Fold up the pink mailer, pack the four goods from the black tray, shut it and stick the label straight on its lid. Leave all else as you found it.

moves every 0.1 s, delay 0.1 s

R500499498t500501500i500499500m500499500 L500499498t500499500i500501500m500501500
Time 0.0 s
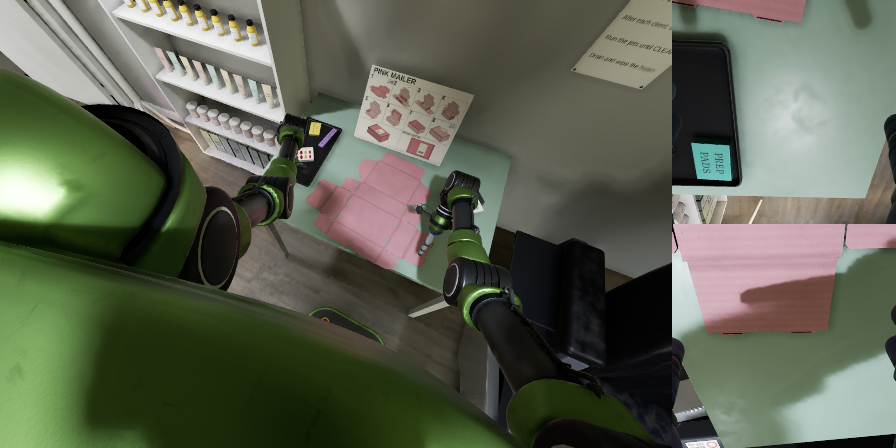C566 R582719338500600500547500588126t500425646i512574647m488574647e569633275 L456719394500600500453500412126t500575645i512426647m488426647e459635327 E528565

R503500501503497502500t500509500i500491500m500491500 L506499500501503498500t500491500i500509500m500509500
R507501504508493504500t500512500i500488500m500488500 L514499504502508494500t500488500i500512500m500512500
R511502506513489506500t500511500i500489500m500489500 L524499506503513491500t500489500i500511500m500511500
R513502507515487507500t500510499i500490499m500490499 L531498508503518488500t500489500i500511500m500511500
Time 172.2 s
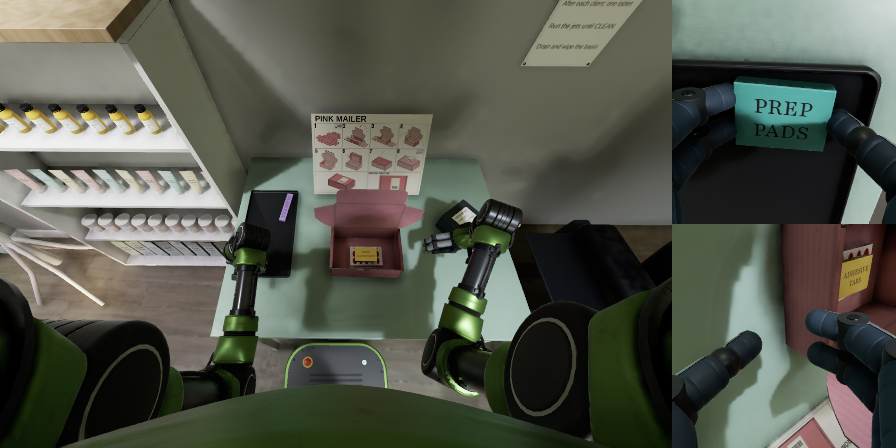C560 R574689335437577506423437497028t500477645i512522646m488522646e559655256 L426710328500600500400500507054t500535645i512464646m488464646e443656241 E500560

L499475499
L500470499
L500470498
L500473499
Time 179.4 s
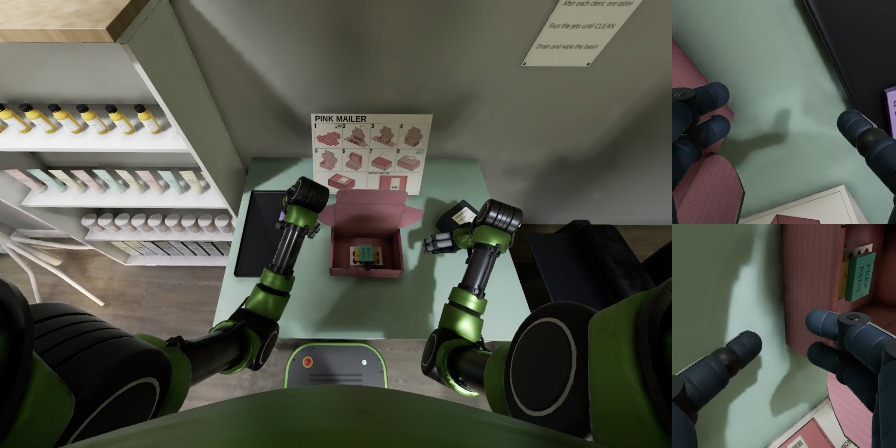C560 R574689335437577506423437497028t500477645i512522646m488522646e559655256 L469685356504600500417503556068t500543645i512458646m488458647e452653266 E500560

L460505562500475503500
L465506563500478502500
L469507562500480502500
L475507555500484502500
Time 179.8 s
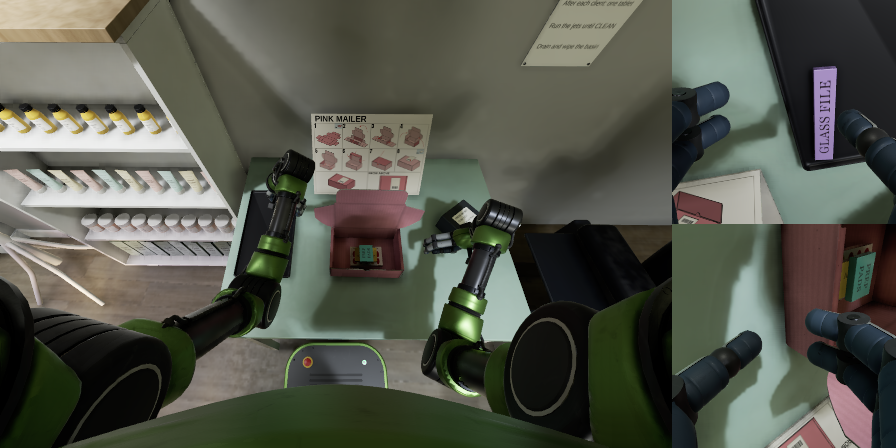C560 R574689335437577506423437497028t500477645i512522646m488522646e559655255 L455688378502600500404502529068t500543645i512458646m488458647e453644289 E500560

L480506545500487502500
L487503530
L493501515501495501500
hold
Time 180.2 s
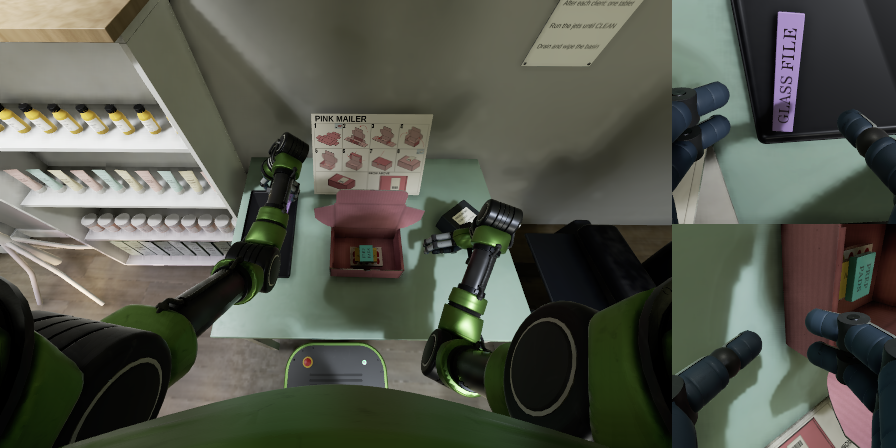C560 R574689335437577506423437497028t500477645i512522646m488522646e559655255 L450690389500600499402500518068t500543645i512458646m488458647e453636301 E500560

hold
hold
hold
L500505500t500496500i500504500m500504500
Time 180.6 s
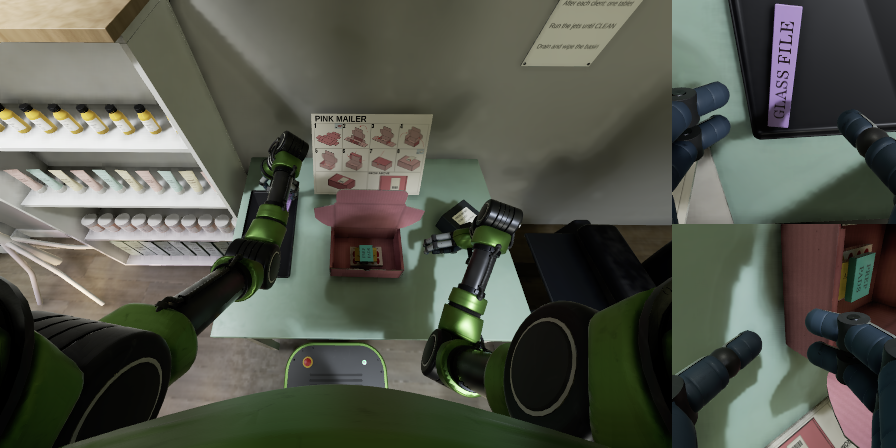C560 R574689335437577506423437497028t500477645i512522646m488522646e559655255 L450690390500600500401500517068t500543645i512458646m488458647e453636301 E500560

L500510499t500488500i500512500m500512500
L500516499t500488500i500512500m500512500
L499519498t500488500i500512500m500512500
L499521498t500498500i500501500m500502500
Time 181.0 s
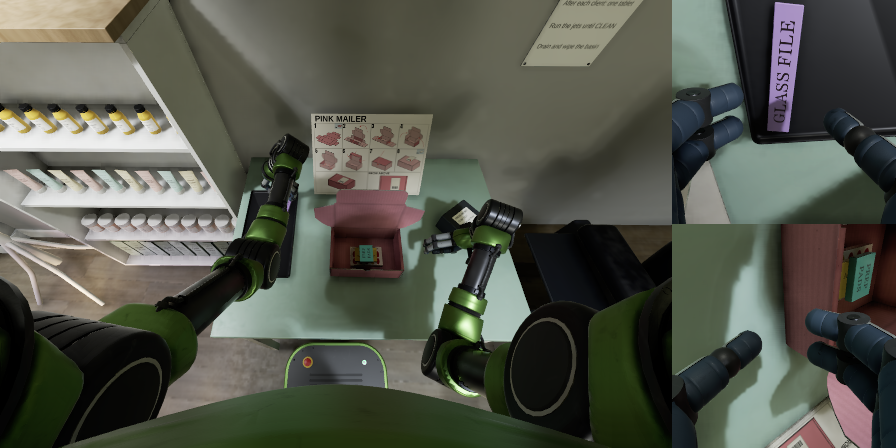C560 R574689335437577506423437497028t500477645i512522646m488522646e559655255 L450693390500600500402500517048t500533645i512468646m488468647e453636301 E500560

L499521499t500493499i500505499m500506499
L499521499t500498500i500501500m500502500
L499520499t500493499i500506499m500506499
L499518498t500498501i500502501m500502501
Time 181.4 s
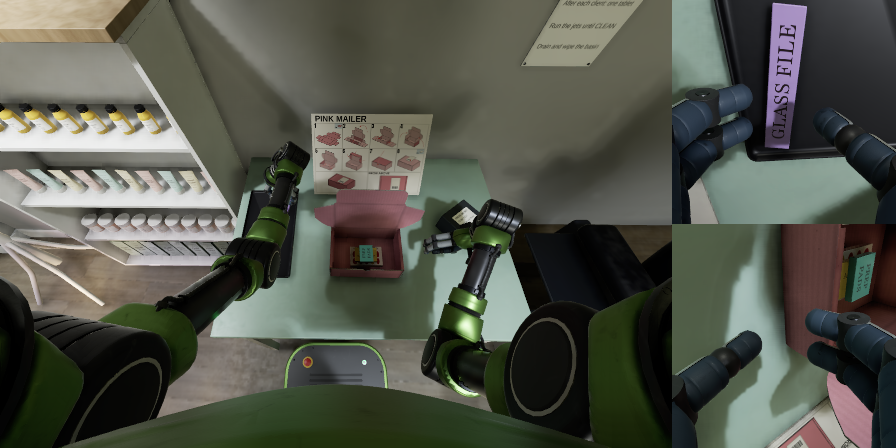C560 R574689335437577506423437497028t500477645i512522646m488522646e559655255 L450700390500600500402500517037t500527645i512472646m488473646e453636302 E500560

L499515499t500497500i500502500m500503500
L498513499t500490497i500507498m500508498
L497511500t500501500i500501500m500501500
L496509500500499500500
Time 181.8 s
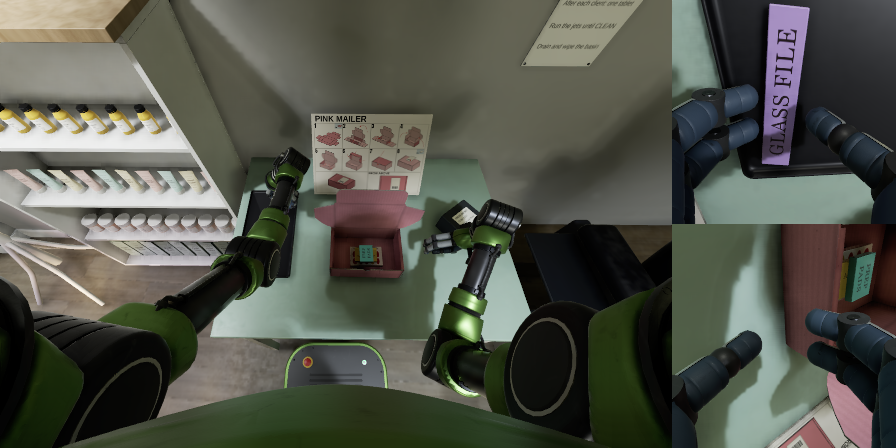C560 R574689335437577506423437497028t500477645i512522646m488522646e559655255 L449705390500600500402500517025t500520644i512477645m488478646e453635302 E500560

L496508499
L496507500
L496507499
L497505499
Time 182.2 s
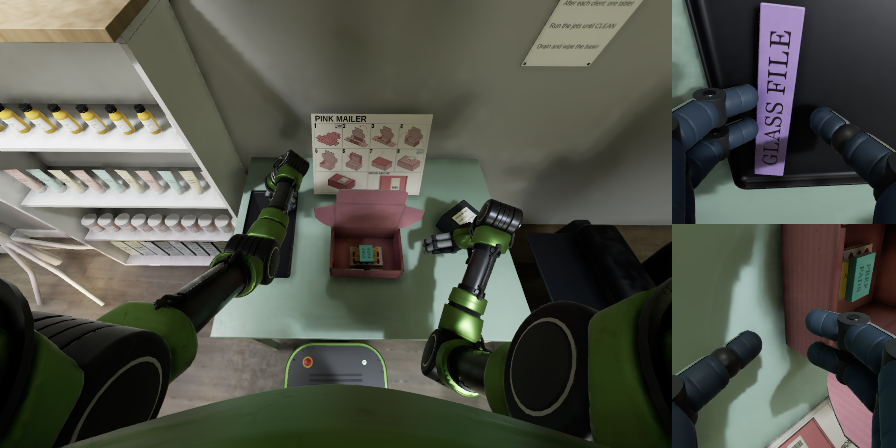C560 R574689335437577506423437497028t500477645i512522646m488522646e559655255 L448708390500600500401500517032t500526645i512476646m488476647e453634304 E500560

hold
L498501499
L496501499
L495501500
hold
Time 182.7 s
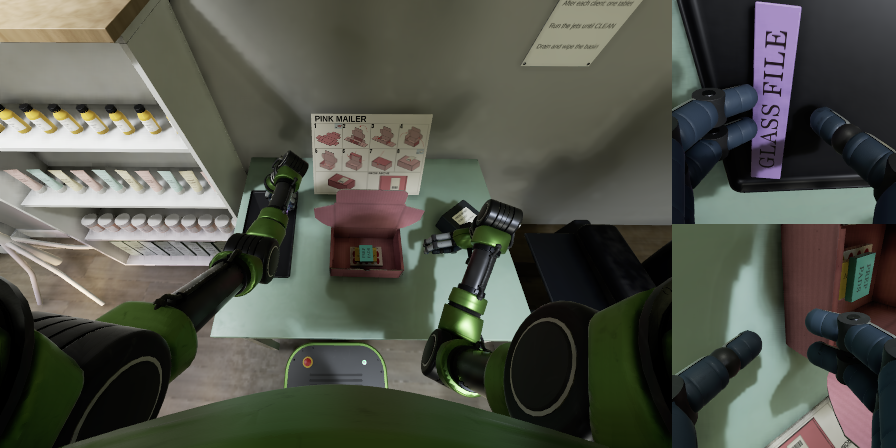C560 R574689335437577506423437497028t500477645i512522646m488522646e559655255 L447709391500600500401500516033t500526645i512475646m488475646e452634304 E500560

L499501499
L504501497
L505502497
L505504497
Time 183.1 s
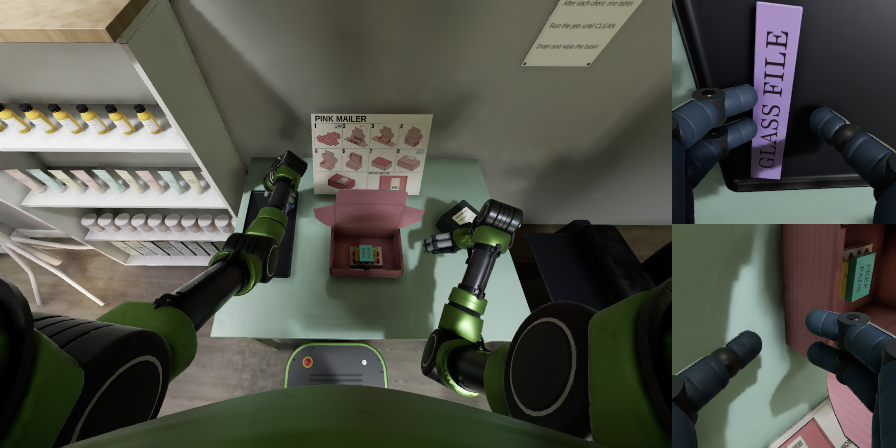C560 R574689335437577506423437497028t500477645i512522646m488522646e559655255 L447709391500600500401500516033t500526645i512475646m488476646e452634304 E500560

L503504498
L501503499
L500502499
hold
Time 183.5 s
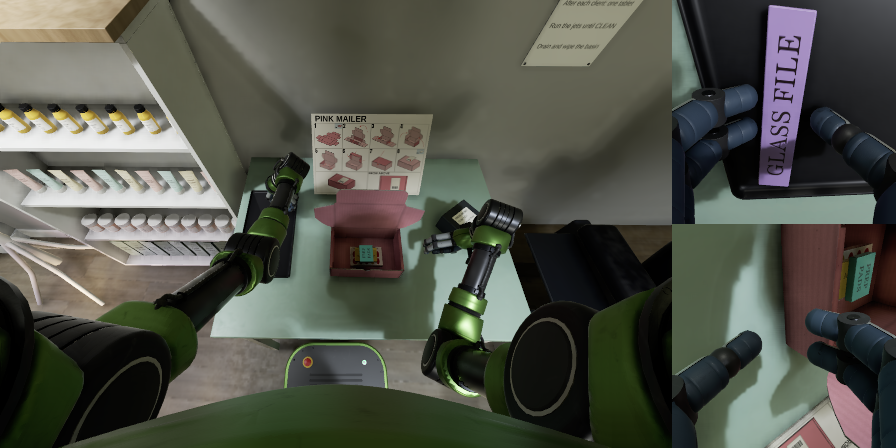C560 R574689335437577506423437497028t500477645i512522646m488522646e559655255 L449710390500600500401500517033t500526645i512475646m488476646e453634304 E500560

hold
hold
Lt500492500i500508500m500508500
Lt500498500i500502500m500502500
L500501498t500491497i500507498m500507498
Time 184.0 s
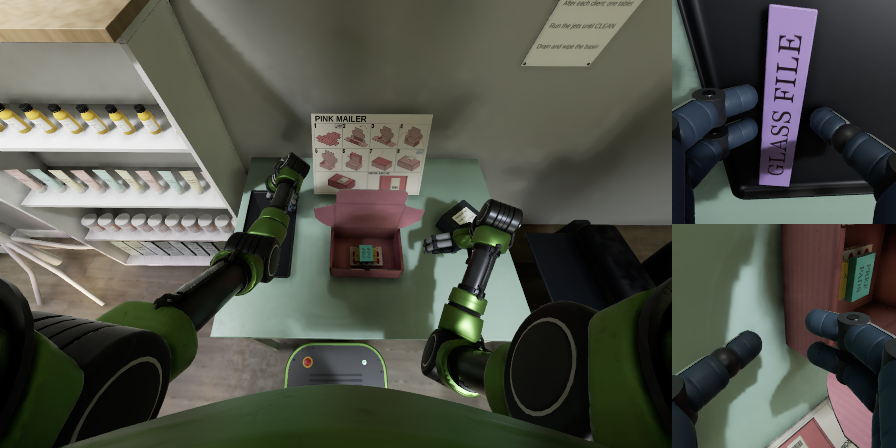C560 R574689335437577506423437497028t500477645i512522646m488522646e559655255 L449710390500600500401500517027t500523645i512478646m488479647e453634304 E500560

Lt500485494i500512496m500512496
Lt500484494i500513496m500513496
hold
hold
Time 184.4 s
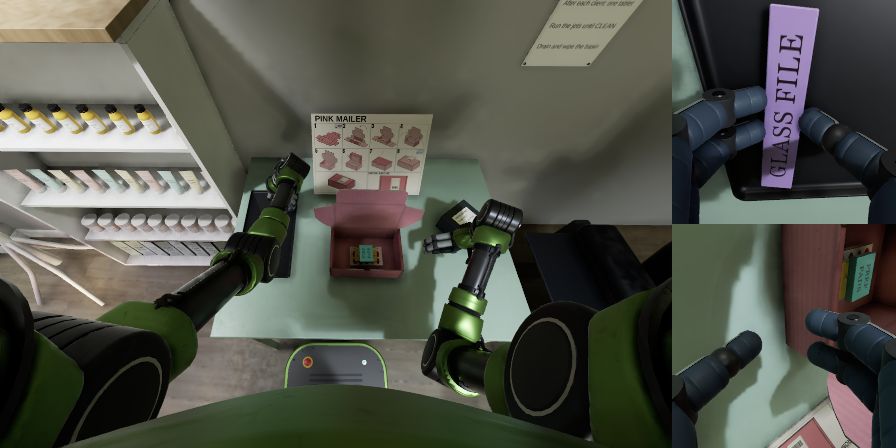C560 R574689335437577506423437497028t500477645i512522646m488522646e559655255 L449711390500600500401500517019t500518643i512482645m488482645e453634304 E500560

hold
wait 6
L500495499
L500486499
L500477499
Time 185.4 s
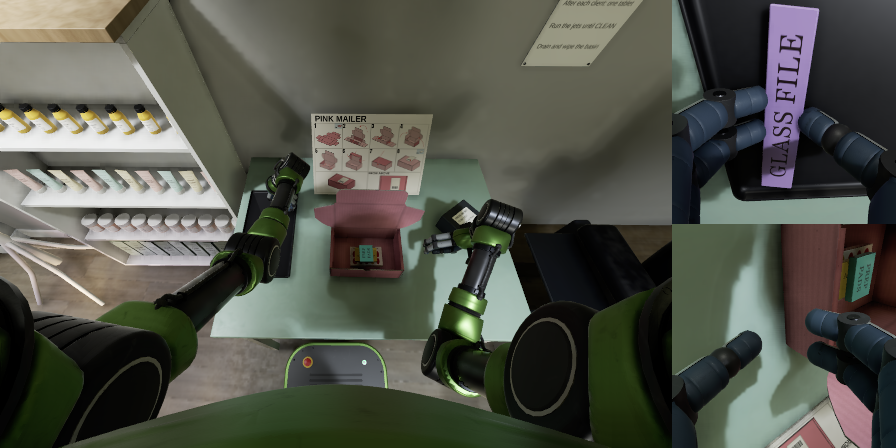C560 R574689335437577506423437497028t500477645i512522646m488522646e559655255 L449710390500600500401500516018t500518643i512482645m488482646e453634304 E500560

L500471499
L500469499
L499470499
L499476499
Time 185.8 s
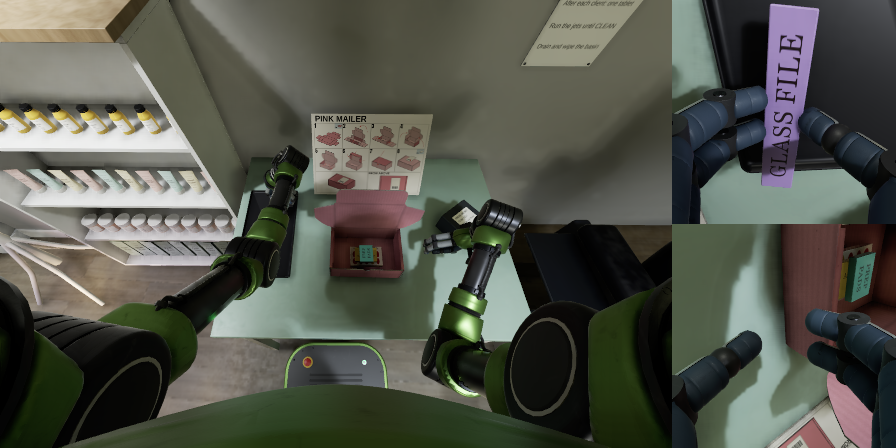C560 R574689335437577506423437497028t500477645i512522646m488522646e559655255 L449701390500600500401500517018t500518643i512482645m488482646e453636302 E500560

hold
hold
hold
hold
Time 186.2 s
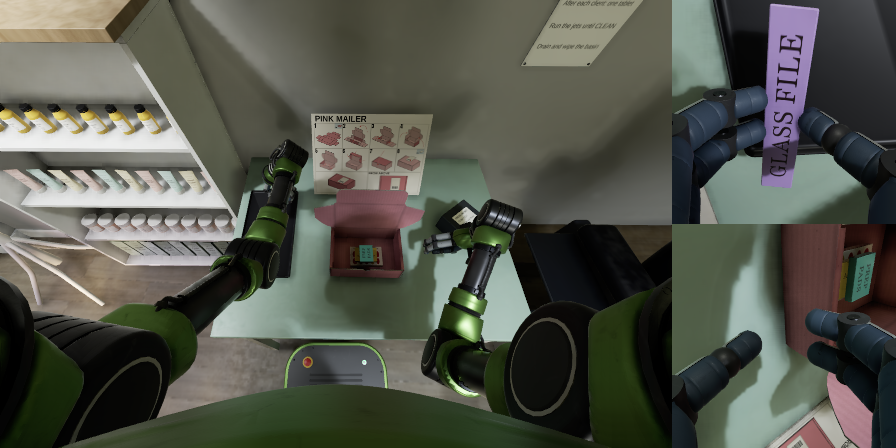C560 R574689335437577506423437497028t500477645i512522646m488522646e559655255 L449697390500600500401500516018t500518643i512482645m488482646e453636302 E500560

hold
L500499499
L501499497500501500500
L505497486500504500500
L510496472500507500500
L517494457500512501500
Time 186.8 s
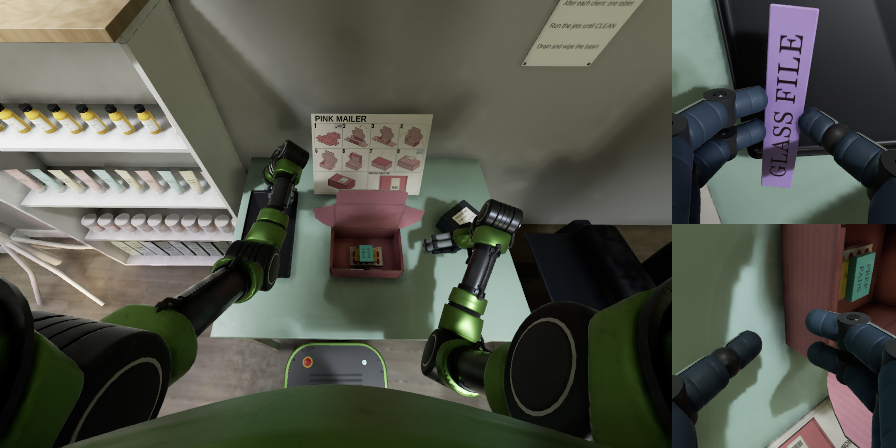C560 R574689335437577506423437497028t500477645i512522646m488522646e559655255 L450697387500600500402500520018t500518643i512482645m488482646e453638298 E500560

L522493446500515501500
L526491439500518501500
L529491436499520501500
L532490436499523502500
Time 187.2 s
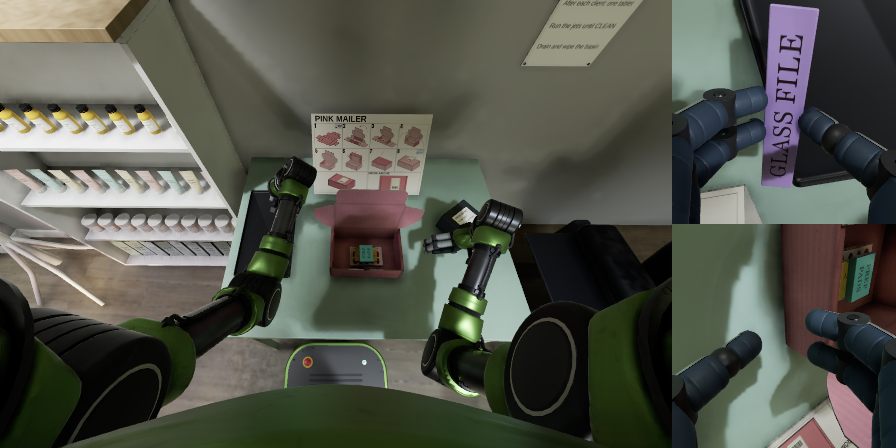C560 R574689335437577506423437497028t500477645i512522646m488522646e559655255 L458694370498600500407498537018t500518643i512482645m488482646e453648280 E500560

L535490438499524502500
L539489441498526501500t500488496m500512496
L542488445498528501500
L547487451498530501500
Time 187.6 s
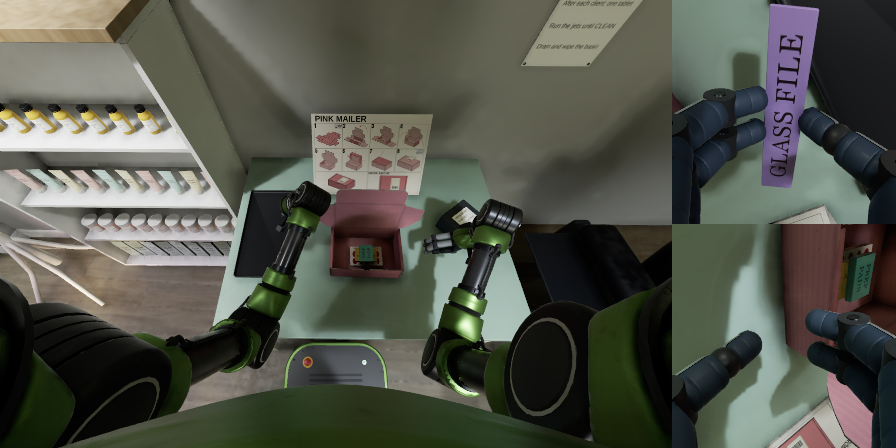C560 R574689335437577506423437497028t500477645i512522646m488522646e559655255 L468691353496600500419497558018t500518643i512482645m488482646e452653267 E500560

L551487458498532501500
L557488467498532500500
L562488475498533499500
L566490483498533499500
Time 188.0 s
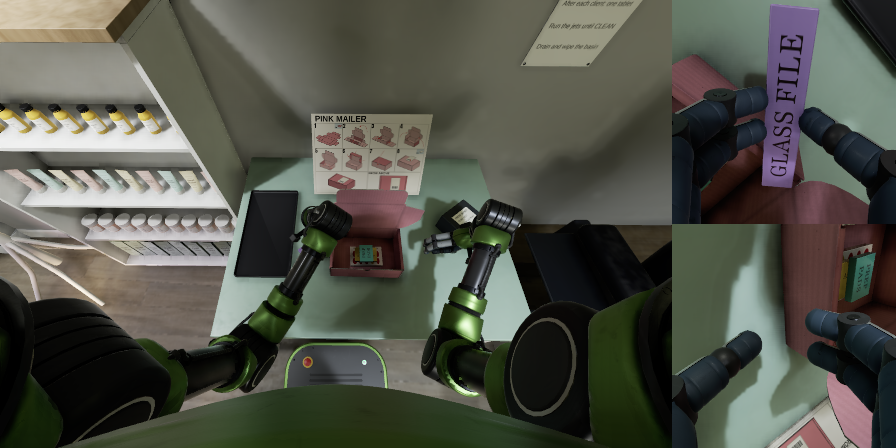C560 R574689335437577506423437497028t500477645i512522646m488522646e559655256 L488687340495600500447498585018t500518644i512482645m488482645e452655257 E500560

L569492490499532498500
L569497496499530498500
L567502500499528497500
L559509503499525497500
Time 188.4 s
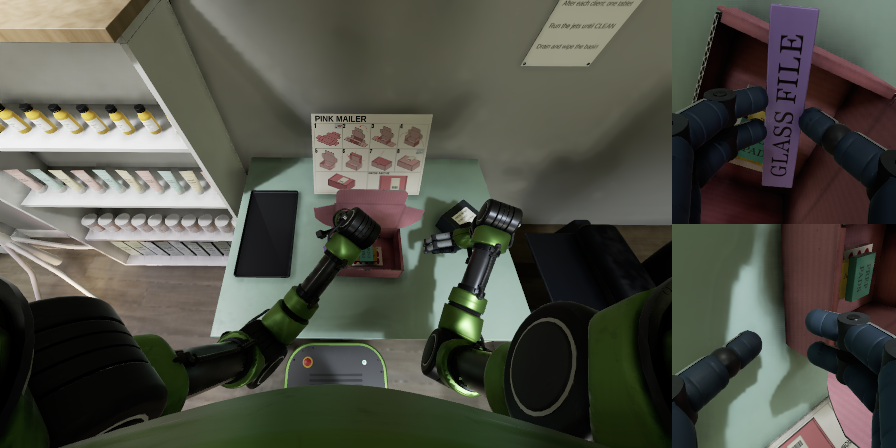C560 R574689335437577506423437497028t500477645i512522646m488522646e559655256 L509686338496600500478499598018t500518644i512482645m488482645e458653260 E500560

L548515505500521496500
L534520505500516496500
L521523504500511497500
L510526503
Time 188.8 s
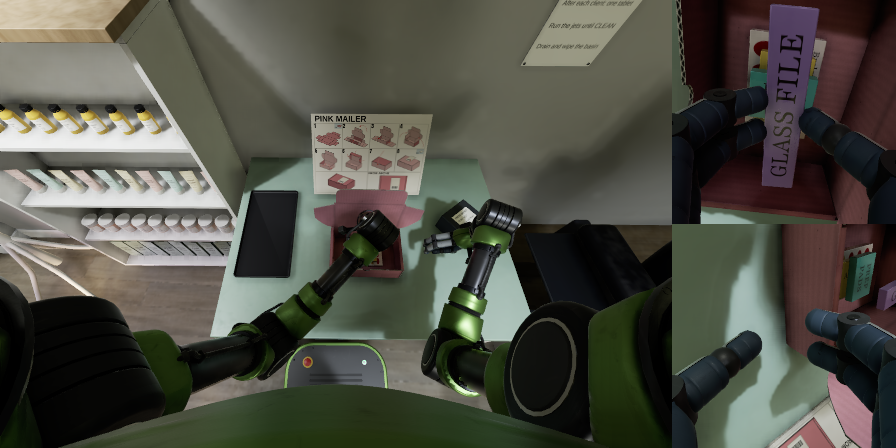C560 R574689335437577506423437497028t500477645i512522646m488522646e559655255 L521691339498600500497500600018t500518644i512482645m488482645e462652263 E500560

L504528501
L501527500
L499522499
L499514499
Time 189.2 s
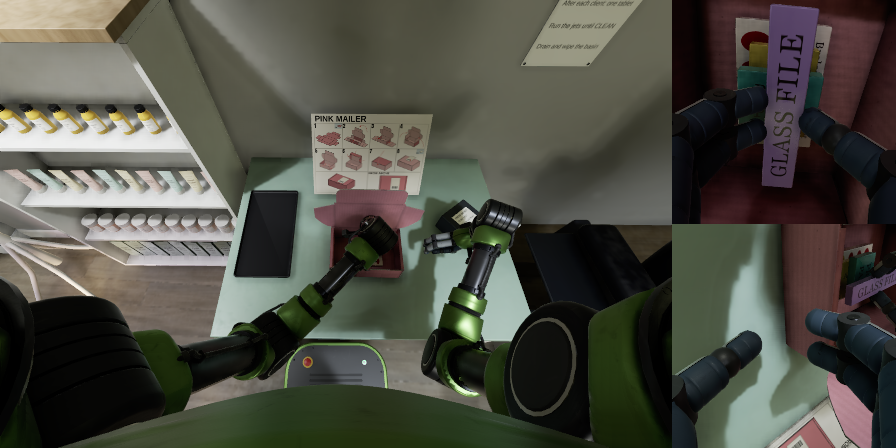C560 R574689335437577506423437497028t500477645i512522646m488522646e559655255 L523700340499600499500501600018t500518644i512482645m488482645e462652263 E500560

L499507499501500499500
hold
hold
hold
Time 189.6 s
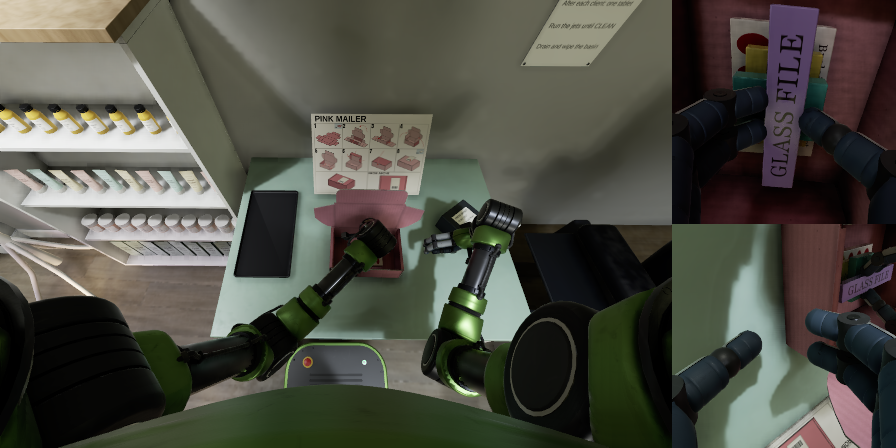C560 R574689335437577506423437497028t500477645i512522646m488522646e559655256 L524702340500600500500500600018t500518644i512482645m488482645e462652262 E500560

Lt500491497i500508497m500509497
Lt500497499i500503499m500503499
Lt500501500i500499500m500499500
Lt500502500i500498500m500498500
Lt500502500i500497500m500497500
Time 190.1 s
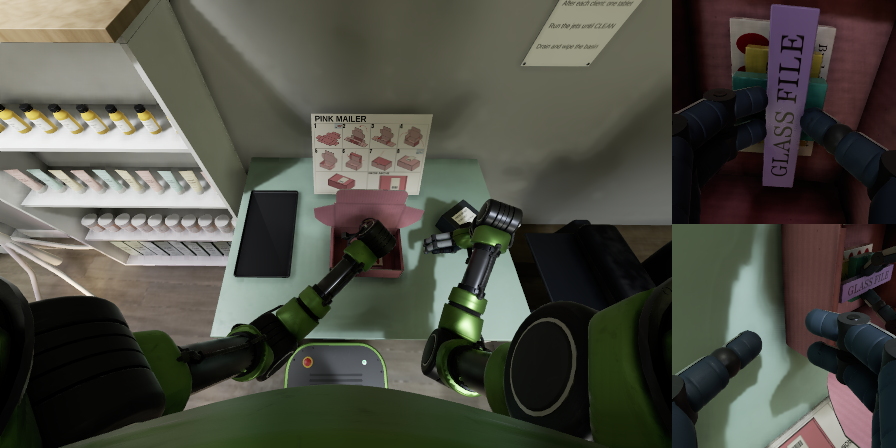C560 R574689335437577506423437497028t500477645i512522646m488522646e559655256 L524702340500600500500500600022t500520644i512481645m488481645e462652262 E500560

hold
Lt500501500i500498500m500498500
Lt500501500m500498501
Li500498501
Lt500501500m500498501
L499499499t500501500i500498501
L499490499m500497501
L499480499t500499500
